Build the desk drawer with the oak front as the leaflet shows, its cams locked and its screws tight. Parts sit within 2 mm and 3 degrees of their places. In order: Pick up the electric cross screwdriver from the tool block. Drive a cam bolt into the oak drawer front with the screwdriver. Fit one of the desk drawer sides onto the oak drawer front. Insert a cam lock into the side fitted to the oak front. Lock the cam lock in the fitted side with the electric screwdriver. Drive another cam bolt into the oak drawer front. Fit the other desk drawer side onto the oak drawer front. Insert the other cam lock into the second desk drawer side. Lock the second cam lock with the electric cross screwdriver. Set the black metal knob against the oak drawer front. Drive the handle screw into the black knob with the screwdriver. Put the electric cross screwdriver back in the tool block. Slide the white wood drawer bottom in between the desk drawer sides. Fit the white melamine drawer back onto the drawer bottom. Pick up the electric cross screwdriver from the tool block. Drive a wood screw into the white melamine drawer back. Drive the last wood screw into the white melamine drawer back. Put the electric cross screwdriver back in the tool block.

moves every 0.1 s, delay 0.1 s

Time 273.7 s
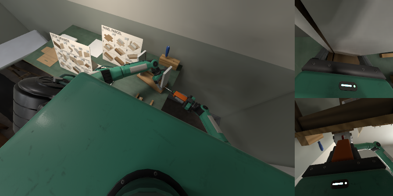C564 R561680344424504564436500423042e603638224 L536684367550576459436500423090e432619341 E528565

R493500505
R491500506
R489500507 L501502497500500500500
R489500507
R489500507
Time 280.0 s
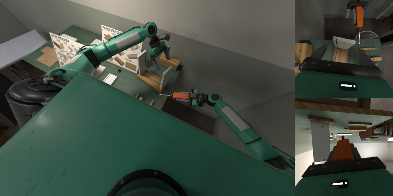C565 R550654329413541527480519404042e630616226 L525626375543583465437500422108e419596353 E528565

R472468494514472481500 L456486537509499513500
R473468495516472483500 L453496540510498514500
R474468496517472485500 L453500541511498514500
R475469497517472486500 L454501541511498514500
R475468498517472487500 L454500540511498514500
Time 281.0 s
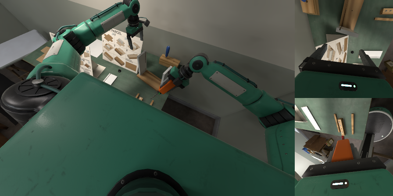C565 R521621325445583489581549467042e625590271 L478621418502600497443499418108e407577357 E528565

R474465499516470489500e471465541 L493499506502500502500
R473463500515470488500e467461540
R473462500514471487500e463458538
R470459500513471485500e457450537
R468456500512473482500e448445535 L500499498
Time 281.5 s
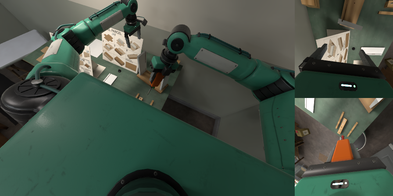C565 R507602325473596491591529529042e608570292 L474621421500600499443500418108e407575357 E528565

R470458500510478482500
R476466500507486485500e455456518
R486477499504493491500e473464508
R495489498
hold
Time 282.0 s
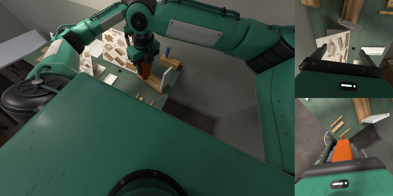C565 R495586326500600500582500557042e586544305 L475621421500600499443500418108e408575357 E528565

R502498499500500500500
hold
hold
hold
hold
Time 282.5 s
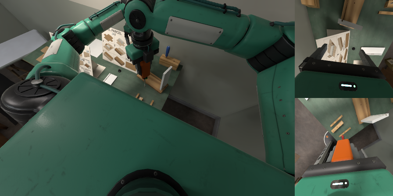C565 R495586326500600500582500557042e585543305 L475621421500600499443500418108e407575357 E528565

R502498497 L501498497
hold
hold
hold
hold
B501500501
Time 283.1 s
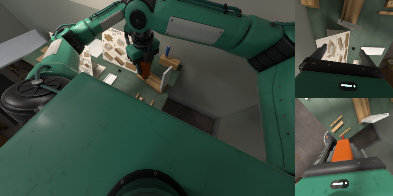C565 R495586325500600500582500557042e585543305 L475621420500600500443500418108e407575357 E528565

B502499504
B503497506
B504496508
B505496510
L501498498 B506496513
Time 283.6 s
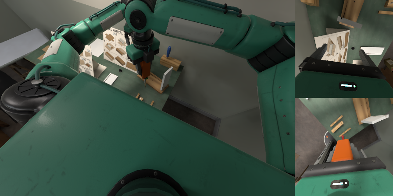C565 R495586326500600500582500557042e585543305 L475621420500600499443500418108e407575357 E528565

B506495514
B507494516
B508494517
B508494517
B508494517
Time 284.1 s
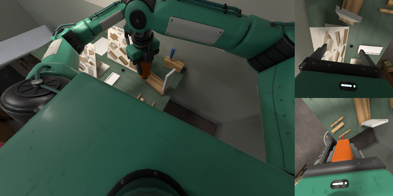C565 R495586326500600500582500557042e585543304 L475621420500600500443500418108e407575357 E528565

B508494516
B507494516
B507494515
B506495513
B506496512
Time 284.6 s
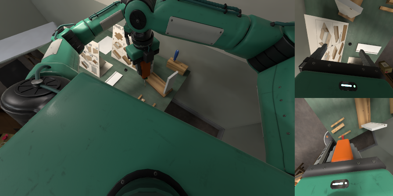C565 R495586325500600500582500557042e585543304 L475621420500600500443500418108e407575357 E528565

B505497510
B504497508
B502498505
hold
hold
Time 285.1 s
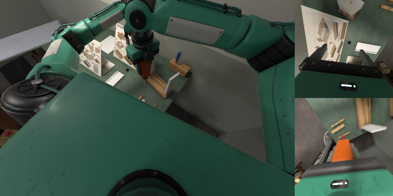C565 R495586325500600500582500557042e585543304 L475621420500600499443500418108e407575356 E528565

hold
hold
hold
hold
hold
hold
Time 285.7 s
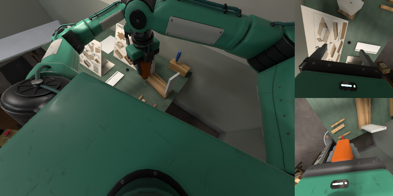C565 R495586325500600500582500557042e585543305 L475621420500600499443500418108e407575357 E528565

hold
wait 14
B499498506
B498493521
B496488538
B495485548
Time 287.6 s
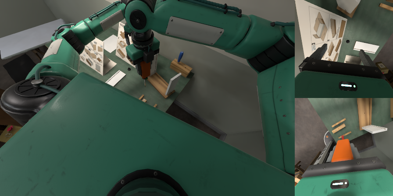C565 R495586325500600500582500557042e585543303 L475621420500600499443499418108e408575358 E528565

B495485546
B496489533
B498495515
hold
hold
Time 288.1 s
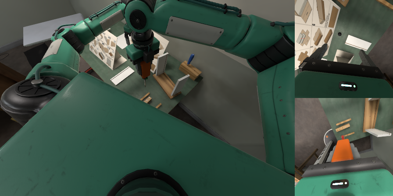C565 R495586326500600500582500557042e585543306 L475621421500600500443500418108e407576358 E528565

hold
hold
hold
hold
hold
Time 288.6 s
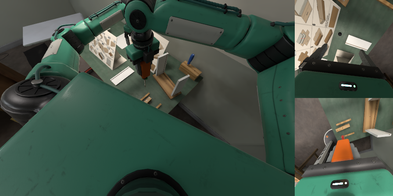C565 R495586325500600500582500557042e585543305 L475621420500600500443500418108e407575357 E528565

hold
hold
L500499498
R500502497e500504500 L500502498e503504501
R500508498e500510500 L500508498e503511501
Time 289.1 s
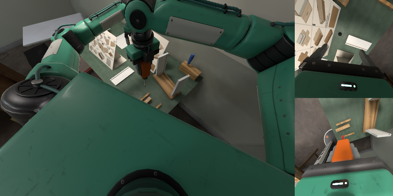C565 R495586325500600500582500557042e585543305 L475621420500600500443500418108e407575357 E528565

R501515499e500517500 L501515498e503518501
R501519499e500522500 L501520499e503521501
R501524498e500525500 L501525499e503523501
R500524498e500524500 L500524498e502523501
R500522498e499524500 L500522498e502524501
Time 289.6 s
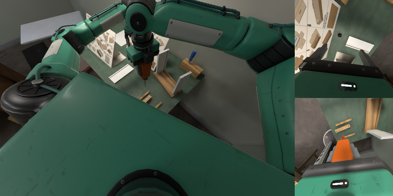C565 R495587325500600500582500557042e585542305 L475623420500600499443499418108e407575357 E528565

R500519498e499522500 L500519498e503523501
R501519498e500522500 L501519498e503522501
R501519498e500522500 L501519498e503522501
R501518499e499521500 L500519499e503522501
R500520499e499522500 L500521499e503522501
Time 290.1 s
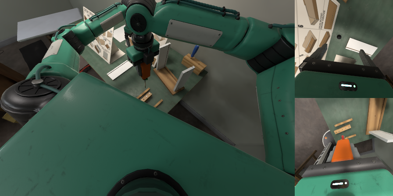C565 R495587325500600500582500557042e585543305 L475622420500600499443500418108e407575357 E528565

R500519498e499521500 L500519499e503521501
R500518498e500520500 L501518498e503521501
R501517498e500520500 L501518498e503521501
R501517498e500520500 L500518498e502520501
R500516499e499519500 L500516499e502519501
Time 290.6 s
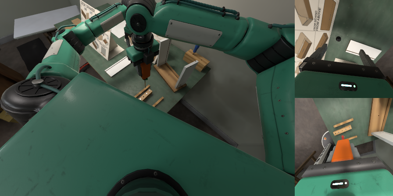C565 R495587326500600500582500557042e585543305 L475623420500600499443500418108e407575357 E528565

R500511499e499516500 L500511499e503518502
R500504498
L501500498
hold
hold
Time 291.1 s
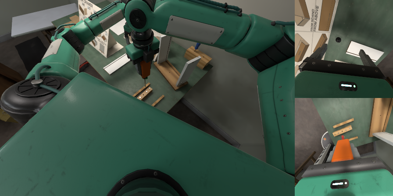C565 R495585326500600500582500557042e585543305 L475620420500600500443500418108e407575357 E528565

hold
R506506509500498500500 L500514510500497500500
R511514519500497500500 L501529519500494500460
R515524527500495500500 L502538519501494500460
R515529528500494500500 L502536514501495500460
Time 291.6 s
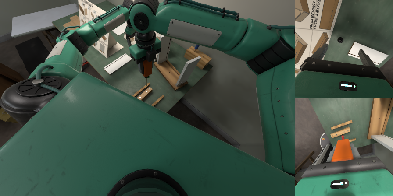C565 R498590331500600500580500560042e586545305 L475629426500600499447499415093e410578358 E528565

R510528517501495500500 L500522506501497500460
R504523504 L500506500501499500468
R501512498 L499498498
R500503498
hold
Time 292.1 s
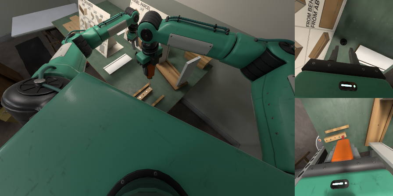C565 R501602338500600500577500564042e588553304 L475637429500600500450500413035e413581358 E528565

hold
hold
hold
L500510498
L500521499
L501524499500501500500
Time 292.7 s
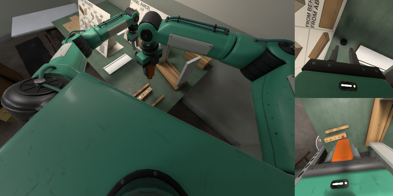C565 R501602338500600500577500564042e588553304 L475639429500600500450500413035e414582358 E528565

L501519499
L501514498500500500500
L501510498
L500505499
hold
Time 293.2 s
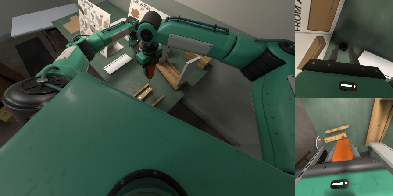C565 R501602338500600500577500564042e588553304 L475649429500600500450500414035e415586357 E528565

hold
L501498498500500500492
hold
hold
L500498499500500500492
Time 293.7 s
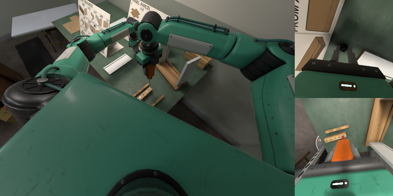C565 R501602338500600500577500564042e588553304 L475650429500600500450500414027e416586357 E528565

hold
L500498499500500500492
hold
L500499498501500500494
hold
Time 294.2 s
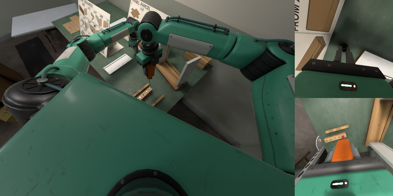C565 R501602338500600500577500564042e588553304 L475650429500600499450500414014e416586357 E528565

hold
hold
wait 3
L501499500
hold
hold
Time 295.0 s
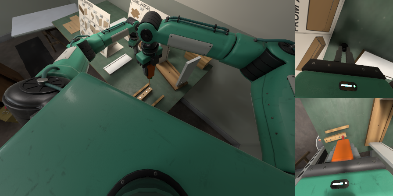C565 R501602338500600500577500564042e588553304 L475650429500600500450500414014e416586357 E528565

hold
L500484499500500500500
L500470498
L500462498
L500466498e499486505
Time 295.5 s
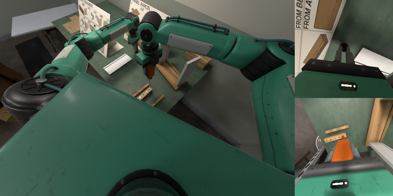C565 R501603338500600500577500564042e588553304 L475644429500600500450500414014e415584357 E528565

L500478499
hold
L501498498
hold
hold
R501503496
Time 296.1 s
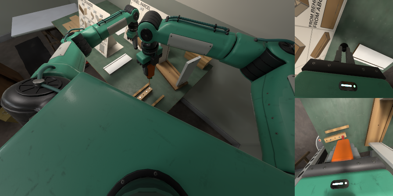C565 R501602338500600500577500564042e588553304 L475635429500600500450500414014e413580358 E528565

R501508494
R501509495 L500499499
R501506497
hold
hold
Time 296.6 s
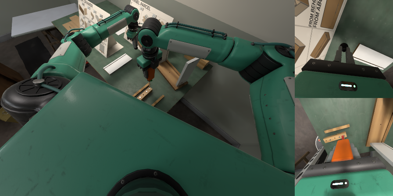C565 R501606337500600500577500564042e588555304 L475635429500600500450500414014e413580358 E528565

hold
hold
hold
R501498499
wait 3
R500499499
R500500499
R500500498
R501500498
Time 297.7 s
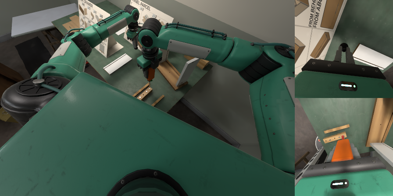C565 R501607337500600500577500564042e588555304 L475635429500600500450500414014e413580358 E528565

R501501498
R500501499
R500501499
hold
hold
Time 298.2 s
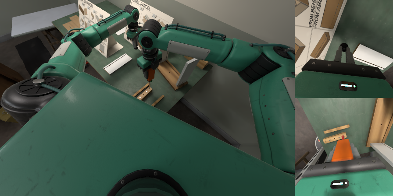C565 R501608337500600500577500564042e588556304 L475635429500600500450500414014e413580358 E528565

hold
hold
hold
hold
R501495498
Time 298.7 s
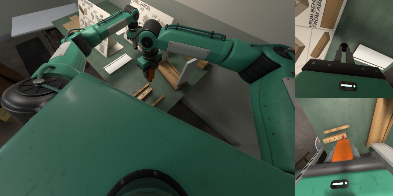C565 R501608337500600500577500564042e588556304 L475635429500600500450500414014e413580358 E528565

R501490498
R500485498
R500483498
R500479499
R500478499
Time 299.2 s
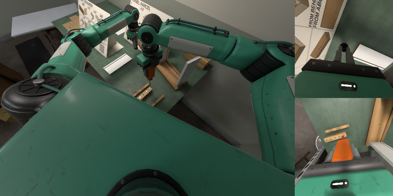C565 R501603337500600500577500564042e588553304 L475635429500600500450500414014e413580358 E528565

R500485499
hold
R500498498
hold
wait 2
R501506498
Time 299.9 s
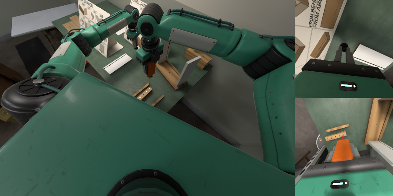C565 R501597337500600500577500564042e588551304 L475635429500600500450500414014e413580358 E528565

R501514498
R501518498
R500516498
R500512498
R500507498
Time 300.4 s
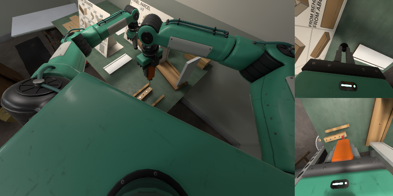C565 R501604337500600500577500564042e588555304 L475635429500600500450500414014e413580358 E528565

hold
hold
hold
R501499499
hold
R500500498
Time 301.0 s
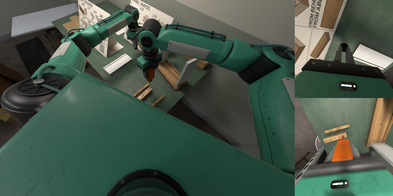C565 R501607337500600500577500564042e588556304 L475635429500600500450500414014e413580358 E528565

R500501498
hold
R501500499
R501500499
hold
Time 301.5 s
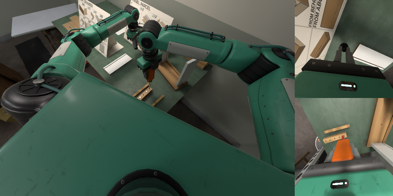C565 R501608337500600500577500564042e588557304 L475635429500600500450500414014e413580358 E528565

R500500498
hold
hold
hold
R501495499
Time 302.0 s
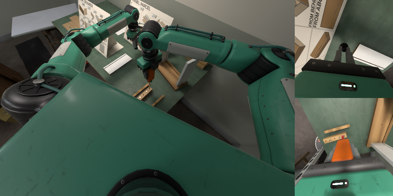C565 R501608337500600500577500564042e588557304 L475635429500600500450500414014e413580358 E528565

R500489499
R500485499
R500484498
R500479498
R500475499
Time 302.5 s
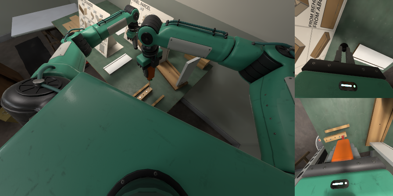C565 R501603337500600500577500564042e588555304 L475635429500600500450500414014e413580358 E528565

R500482499
hold
hold
hold
R507491493 L505498484
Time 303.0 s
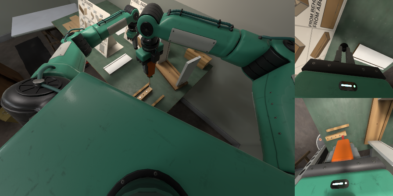C565 R501597337500600500577500564042e588551304 L475635429500600500450500414014e413580358 E528565

R515485487 L510498467
R527484478 L515498452
R536488470499500499500 L518498443
R539489468e539496481 L519498440e493506495
R539489468499500500500e540496478 L519499440e490505493
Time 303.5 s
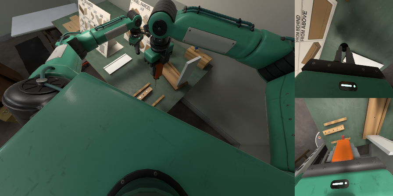C565 R512592329500600500577500564042e599550300 L481635411500600501450501414014e406582354 E528565

R540489468e539497476 L519500439
R539490469e536498475 L520499440
R532491474e529497478 L526499442
R522494481e522490482 L533499447499500501500
R512496490e511491490 L542499456
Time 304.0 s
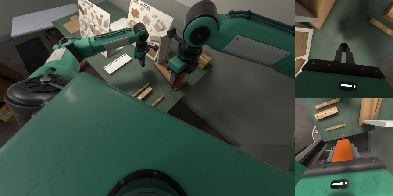C565 R530588315500600500577500564042e619548288 L490635383500600501450501413014e403586352 E528565

Re505497496 L549500464
L554499470
L553501475
L538508484
L520516491
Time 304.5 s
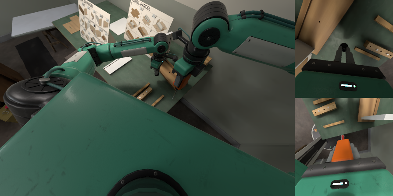C565 R534587311500600499577500564042e622545285 L515635363499600500450499414014e426594357 E528565

L506521496
L500521498
L500519500
L500515499
L500507499
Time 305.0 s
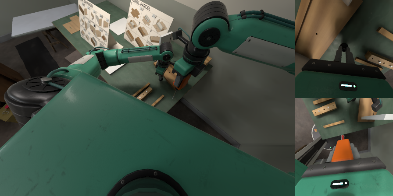C565 R534587311500600500577500564042e622545285 L523645359499600500450499414014e431599355 E528565

hold
L500499499
L500499499
hold
L500500499
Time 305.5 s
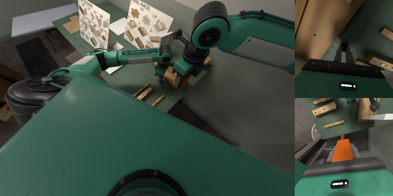C565 R534587311500600500577500564042e621545285 L523648360500600500450499414014e431600354 E528565

L500501499
L500502499501500500500
L500502499
L500502499
L500502499
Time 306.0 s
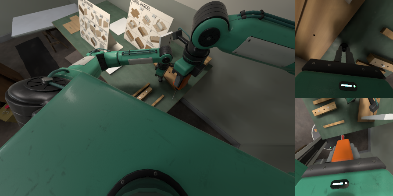C565 R534587311500600499577500564042e621545285 L523649360499600500450500414014e430600354 E528565

L500502499
L500499499
hold
hold
hold
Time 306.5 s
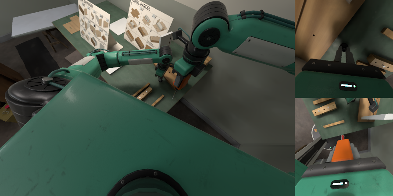C565 R534587311500600500577500564042e621545285 L523650360500600500450500414014e430600354 E528565

hold
hold
L500499499500500500527
hold
hold
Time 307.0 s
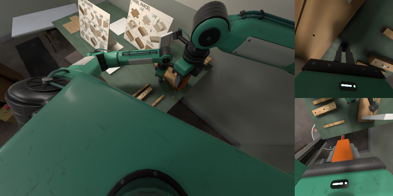C565 R534587311500600500577500564042e621545285 L523650360500600500450500414022e430600354 E528565

hold
L500495499
L500477499
L499461499
L499470499
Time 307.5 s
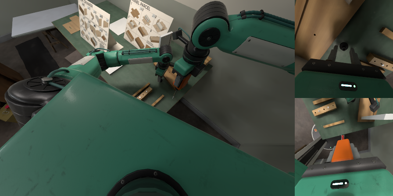C565 R534587311500600499577500564042e621545285 L523646360500600500450500414041e431599355 E528565

L500489498
hold
hold
L500499499
hold
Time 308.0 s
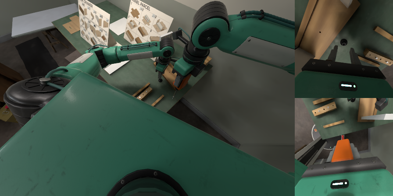C565 R534587311500600499577500564042e621545285 L523639360500600500450500414041e431596356 E528565

L499494503501497497500
L497486510503492494500
L494483519506484488500
L492486528507476481500
R498498506 L491491532506472477505
